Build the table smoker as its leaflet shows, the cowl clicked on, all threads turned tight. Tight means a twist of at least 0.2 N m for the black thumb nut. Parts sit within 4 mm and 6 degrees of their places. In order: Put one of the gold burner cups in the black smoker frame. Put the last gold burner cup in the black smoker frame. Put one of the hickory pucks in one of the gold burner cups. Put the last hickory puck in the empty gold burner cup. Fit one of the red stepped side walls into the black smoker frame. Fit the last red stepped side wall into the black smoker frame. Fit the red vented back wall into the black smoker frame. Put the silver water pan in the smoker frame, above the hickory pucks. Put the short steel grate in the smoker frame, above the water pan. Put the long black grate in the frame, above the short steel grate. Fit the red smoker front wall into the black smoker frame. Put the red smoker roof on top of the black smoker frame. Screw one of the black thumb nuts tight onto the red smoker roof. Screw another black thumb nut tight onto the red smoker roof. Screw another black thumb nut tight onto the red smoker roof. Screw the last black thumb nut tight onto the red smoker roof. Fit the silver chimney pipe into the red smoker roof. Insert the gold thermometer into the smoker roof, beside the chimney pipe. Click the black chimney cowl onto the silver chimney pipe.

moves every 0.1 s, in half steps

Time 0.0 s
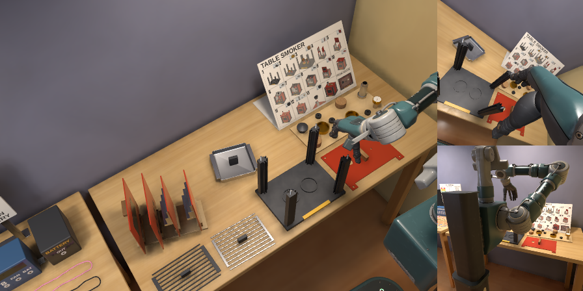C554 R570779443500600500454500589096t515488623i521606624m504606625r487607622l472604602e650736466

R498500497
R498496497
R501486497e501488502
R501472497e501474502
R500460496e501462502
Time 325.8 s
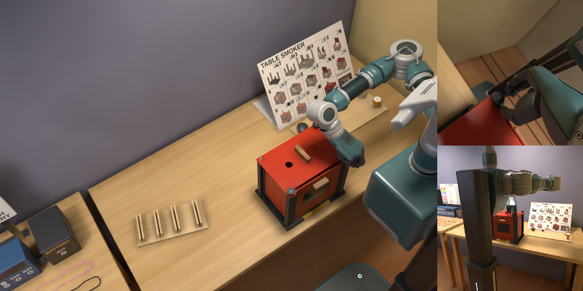C554 R577808450500600500585500447027t515526624i524568625m507568625r490541566l478539559e621751500

R533500541501492502500e549492507
R526498552501490502500e544484505
R508498547502490499500e518478503
R480500517502492499500
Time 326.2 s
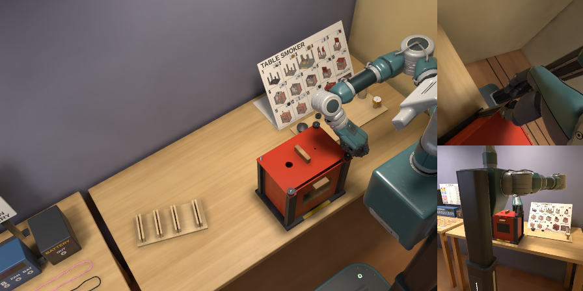C554 R582808460499600500588500452027t515526624i524568625m507568625r490541566l478539559e629749501

R462500484502492499500
R461500454500494500500
R472498442m499496499
R496500467m499493498
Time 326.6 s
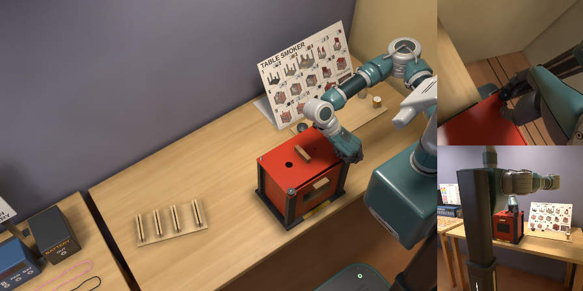C554 R575808452500600500589500455030t515526624i525572626m506569625r490541566l478539559e619749500

R515500502i498494499
R520500516i499495499
Ri499496499m500500501
Ri500499500
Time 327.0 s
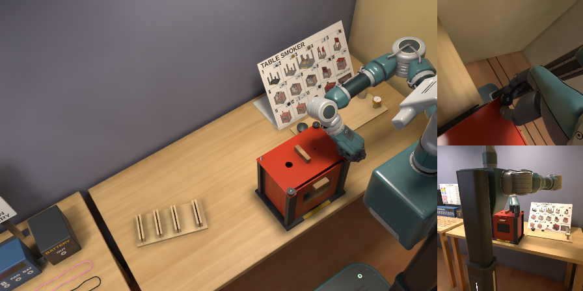C554 R578808455499600500589501455026t515526624i523567625m506567625r490541566l478539559e623749501

Ri500501500
hold
hold
R502498499
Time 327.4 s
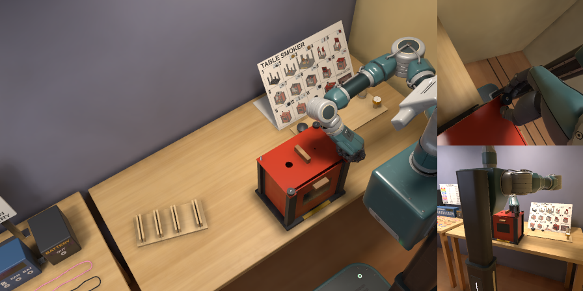C554 R578808454499600500589500455026t515526624i523568625m506567626r490541566l478539559e622749500

hold
R501500497
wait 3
Rt500504500i500496500m500494499
hold
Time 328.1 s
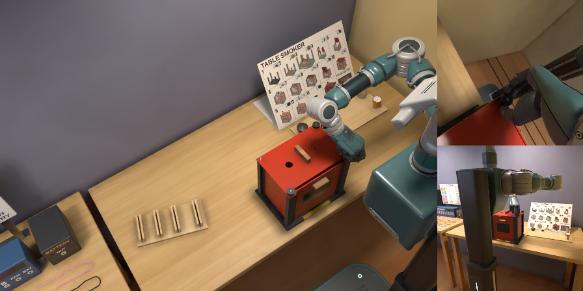C554 R578808455499600500589500455025t515527624i523567625m506566625r490541566l478539559e623749501

Rt500504500m500495500
Rt500501500i500501500m500501500
Rt501514496i499494498m500494497r500500499
Rt503529488i498486495m499486493r500500497l501500497
Rt505538481i498480492m499480490
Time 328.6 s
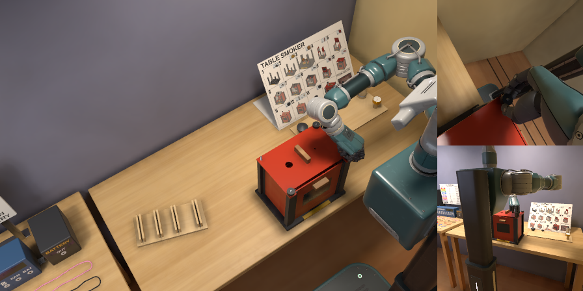C554 R578808455499600500589500455016t515532623i523564625m506562624r490541564l479539558e623749501

Rr500500497
R501498497502508499500i497480493r500500497l501501498
R502498499502524499500t505536482l501501498
R502498499500534500500r500500497l500500498
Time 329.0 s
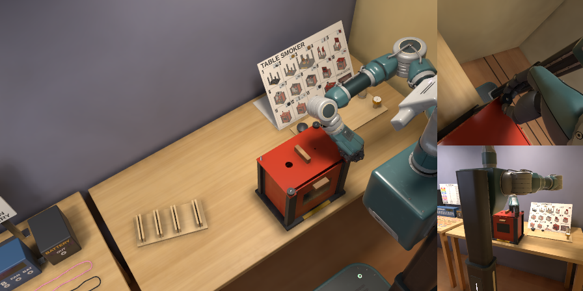C554 R578808455500600500584500446015t514532623i524563625m507562625r490541561l479540555e624750501

R501498497500538500500t506535483i497481493m498482491r500500497l500500498
R499498498500540500500t507533485i497483494m498482492l500500498
R499498498500540500500t508531486i497485494m498483492r500501497l500501498
R499498498500540500500t508529488i497486495m498484493l500501498
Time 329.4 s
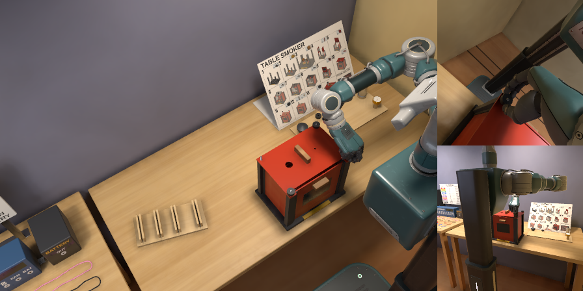C554 R578808455500600500566500425016t512532623i524563625m508563625r490541558l479540552e630751501

R501498497500538500500t508527488i498486495m498485493
R501498497500538500500t508527489i498487495r499501499l500501499
R499498498500540500500t509526489
R499498498500540500500r499501499
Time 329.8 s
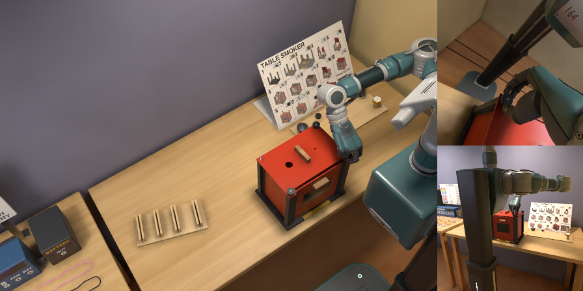C554 R578808455501600500542500409016t512532623i524563625m507563625r490542556l478542551e638752501

R499498498500538500500t510527489r500501499e536464501
R499498498500538500500t510529488i497486495m498484493
R498498497501540502500t511530487m498483492
R499498498499534503500r500501500
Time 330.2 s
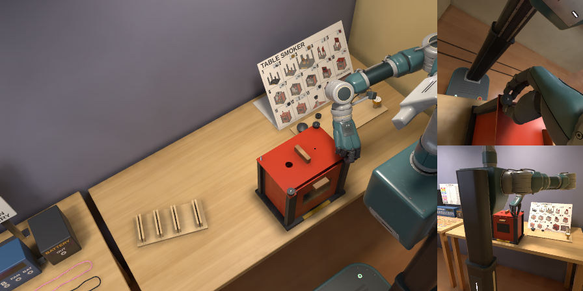C554 R578808455500600500517500401014t512532623i524563625m504560624r490543556l478542551e645748501

R501498497500524500500t512530487i497485495m500485493
R501498497500518500500
R500498496500514500500
R500498496500514500500t513528488i497484494m501488494
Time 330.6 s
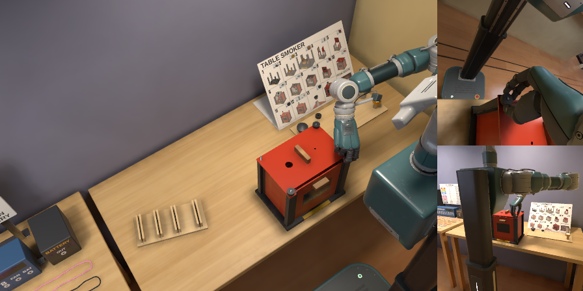C554 R578808455500600500505500400014t511533623i524563625m504560624r490543556l478542551e649748500

R500498496500514500500
R500498496500514500500t514527488
R501498497501514502500
R501498497500514500500t515526489i496485495
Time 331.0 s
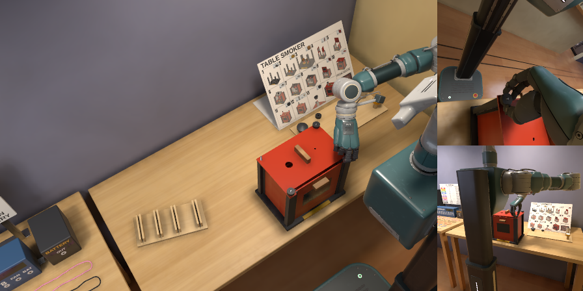C554 R578808455500600500496500400014t511533623i525563625m505560624r490543556l478542551e651748500

R501498497500516500500
R501498497500516500500t516526489
R502498496501514502500i496485494m501489494
R501498494502514499500
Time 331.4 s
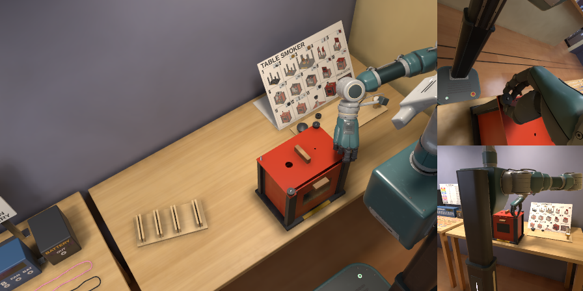C554 R578808455500600500487500401015t511533623i525563625m506561625r490543556l478542551e654748499

R500498496502514499500
R501498497500514500500
R502496496500514500500t516527488i496484494m499487494
R500498496500516500500
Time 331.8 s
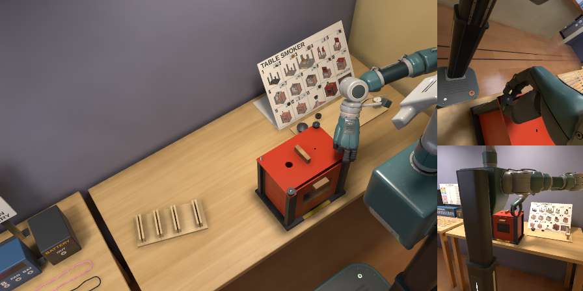C554 R579808455500600500477500403015t519532624i525563625m506562625r490543556l478542551e657748499

R500498496500516500500t509529487i496483494m499485493
R498498497500520500500t508531486i496483493
R498500497500498500500
Rt508531486
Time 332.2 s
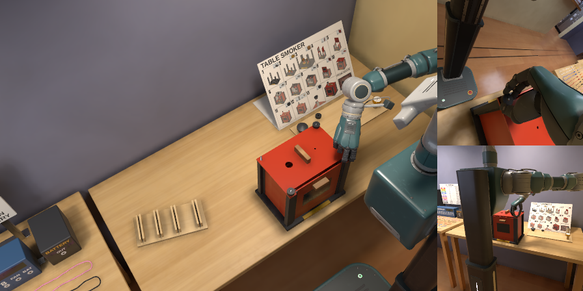C554 R579808455500600500475500403015t519532624i525562624m505561625r490543556l478542551e659749498

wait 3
R498498497t505527489i497486495m501488494
R498496497t502512497i498494498m501495498
Rt500499500i500501500m499500500
Rm499501500
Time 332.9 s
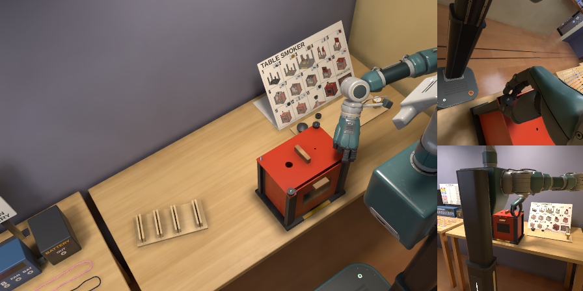C554 R579808455500600500475500403017t518531624i525563625m505562625r490543556l478542551e658749499

R499494498t501499500i500502500m499501500
Rt501499500i500502500m500502500
R501496497t500496500i500504500m500505500
R501494497500502500500t498492500i499509500m501508500r500500503l500499501
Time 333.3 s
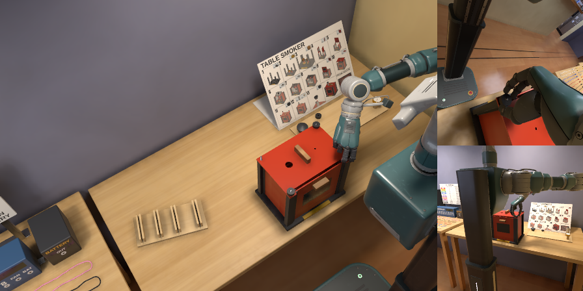C554 R578807455500600500474500403022t519528624i525566625m504564625r490543556l478542551e658748498

R501478497500504500500t497493500i499508500m502507500r500498506l501498505
R499462498502508499500i499503500m502505500r500496505l500498504
R498458504502516499500r500498505
R498464511500526500500t499499500r500501503l501498503
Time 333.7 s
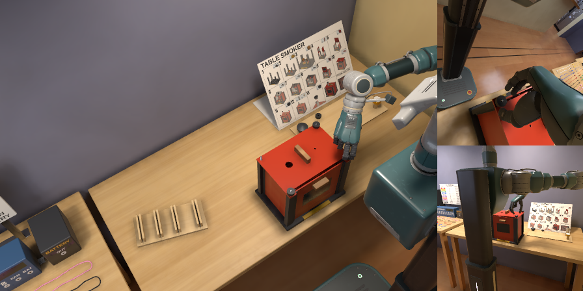C554 R578801456500600500468500405036t516522624i524573625m506572625r490540562l478539555e660746498

R498474523500536500500r500501503l501499503e544484487
R499480532500540500500t499500500r500500502e544484484
R496488538500540500500
R495494541500538500500r500499501l500500501
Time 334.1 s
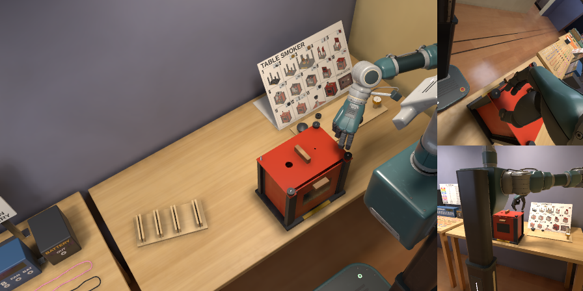C554 R578797462500600500444500417036t515521624i524572625m506572625r490541565l479538558e668743495

R496498543500538500500
R496498543500538500500
R497500540500540500500l500501501
R495500541502540499500
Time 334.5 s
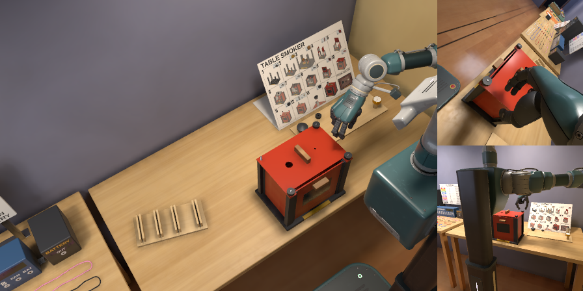C554 R578797472500600499423500436036t515521624i524572625m506572625r490540566l479538559e674743492

R496500543502540499500
R496498543501538502500
R497498540501538502500
R497498540502538499500e520492490
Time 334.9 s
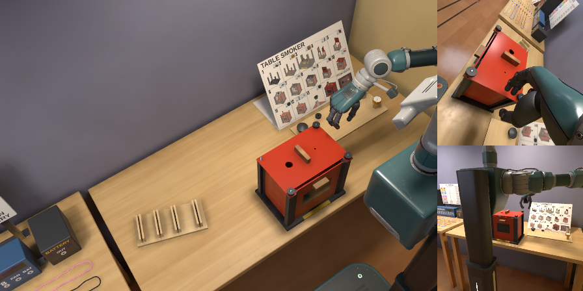C554 R577796481500600499408500460036t515521624i524572625m506572625r490540566l478539559e678743490

R495500541502540499500e512492492
R495500541500540500500e512496492
R497502540500538500500e510500494
R496500543501538502500e510496494
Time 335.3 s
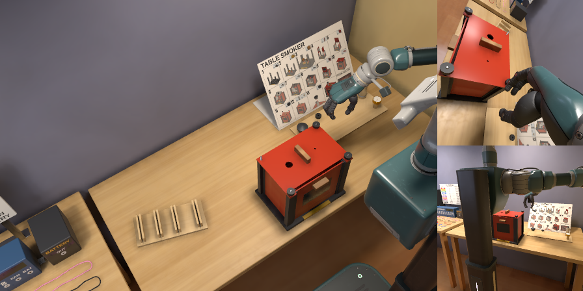C554 R577797490500600499401500488036t515521624i524572625m506572625r490540566l478539559e680742489

R495502541503540501500e505496497
R497502540502540499500
R497504540500538500500
R495504541500538500500
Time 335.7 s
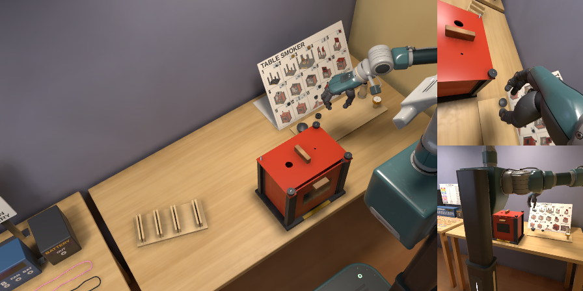C554 R576797500500600499401500516036t515521624i524572625m506572625r490540566l478539559e681742488

R495506541502540499500
R497508540502540499500
R496510538500538500500
R496512538500538500500
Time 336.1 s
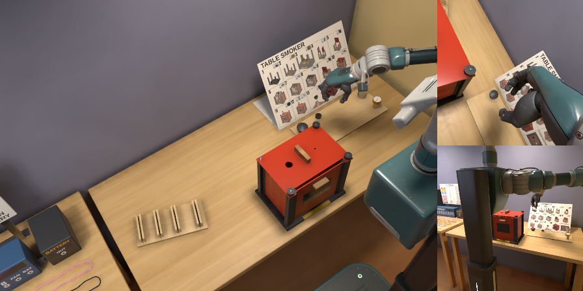C554 R576799509500600499410501543036t515521624i524572625m506572625r490540566l478539559e679742490

R496512538502540499500
R496514538503540501500
R496516538503538501500e480500510
R498518537500538500500
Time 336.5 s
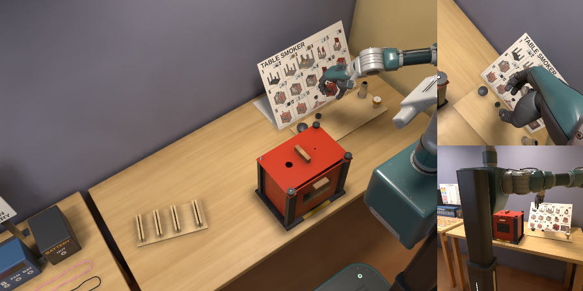C554 R575803518500600500426500567036t515521624i524572625m506572625r490540566l478539559e675743492

R496518535500540500500
R497522533500540500500
R496526531502538499500
R497526533502538499500
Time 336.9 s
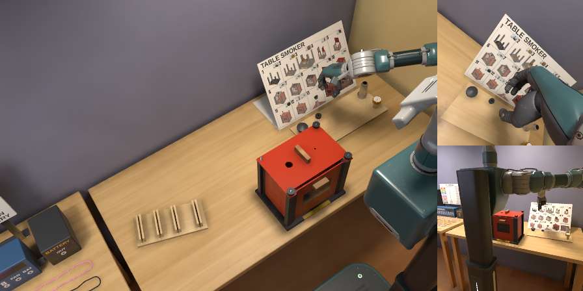C554 R575807526500600499447500585036t515521624i524572625m506572625r490540566l478539559e669744495

R498530530500540500500
R497530528500540500500e464510514
R497532525502540499500e459510514
R496532524502538499500e461510513
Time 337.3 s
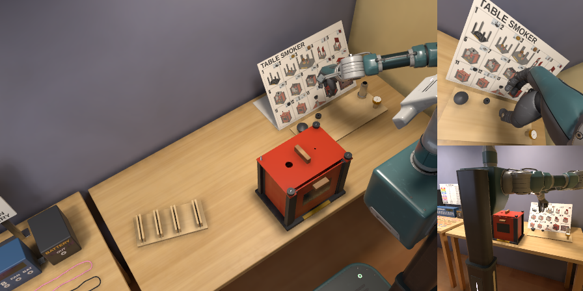C554 R574814533500600500474500597036t515521624i524572625m506572625r490540566l478539559e661746498

R498538520500538500500
R498538520500540500500
R499538517500540500500
R498538515502538499500
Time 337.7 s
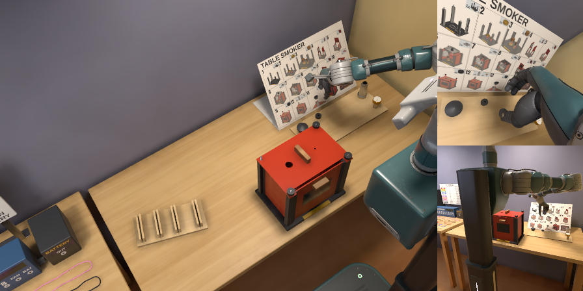C554 R574822537499600499502501600036t515521624i524572625m506572625r490540566l478539559e653750500

R499540513502538499500
R498540511500540500500
R498542508500540500500e453520504
R498542508500538500500e452522502
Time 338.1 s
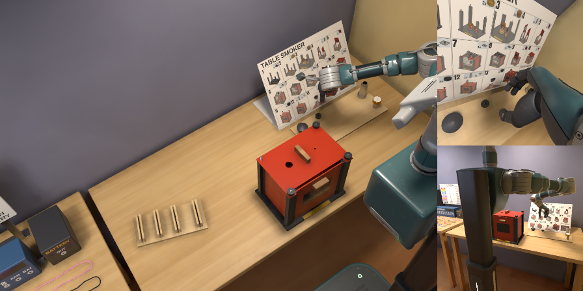C554 R574831540499600499530501595036t515521624i524572625m506572625r490540566l478539559e644756501

R497540507500538500500
R499542506500540500500
R499542503501540497500
R498540501499536498500
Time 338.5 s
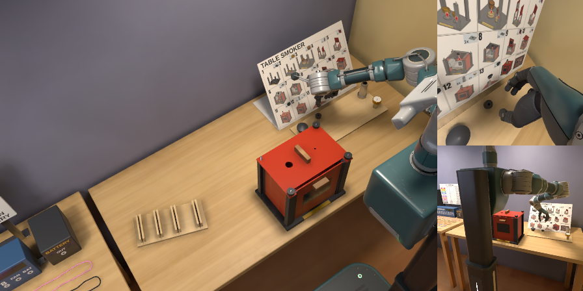C554 R574840542500600499556501583036t515521624i524572625m506572625r490540566l478539559e634762500

R499524498500522500500
hold
R501498497
hold
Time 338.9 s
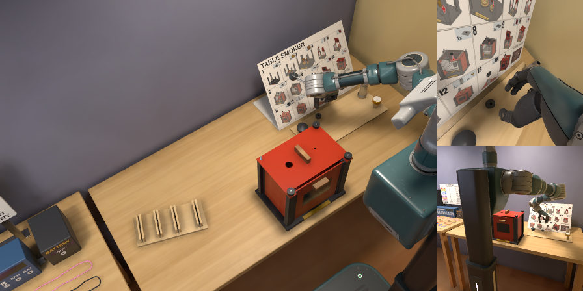C554 R574843542500600499564501577036t515521624i524572625m506572625r490540566l478539559e631764500

R499502498500502500500
R499516498500516500500
R499530498500528500500
R497534499500530500500
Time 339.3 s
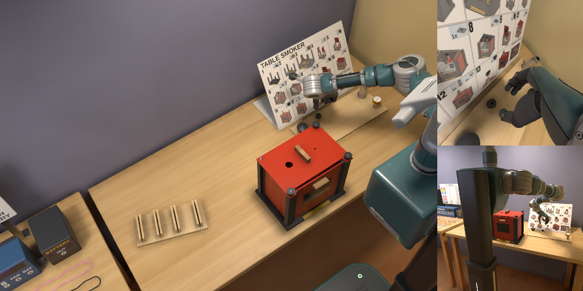C554 R574847543500600499571501570036t515521624i524572625m506572625r490540566l478539559e628767499

R497530499502524499500
R499526498502514499500
R501522497500506500500
hold
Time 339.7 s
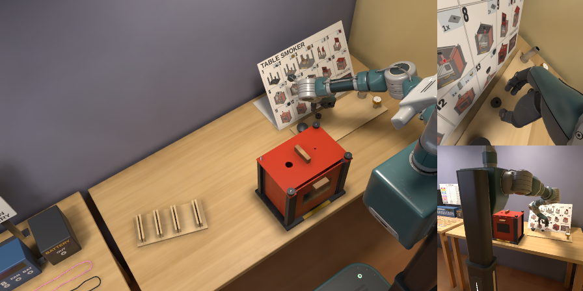C554 R573853543500600500579500561036t515521624i524572625m506572625r490540566l478539559e623772497

R501502497
hold
hold
R500512500e489502498
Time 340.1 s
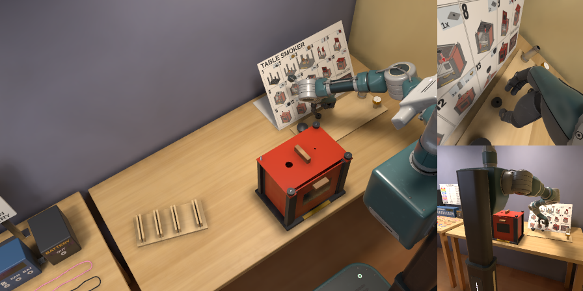C554 R573853543500600499579501561036t515521624i524572625m506572625r490540566l478539559e623772497

R500526500
R498538501
R499544498
R499538498
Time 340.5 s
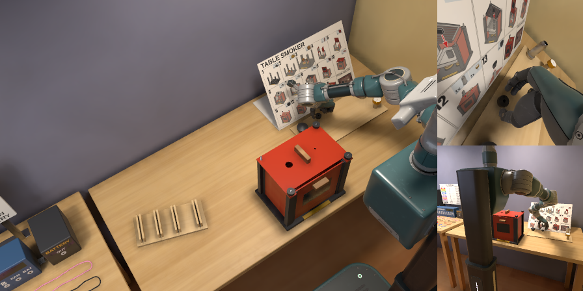C554 R574862544500600499579501561036t515521624i524572625m506572625r490540566l478539559e620775495

R500528496
hold
R501502497
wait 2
Rt500502500i500498500m500498500
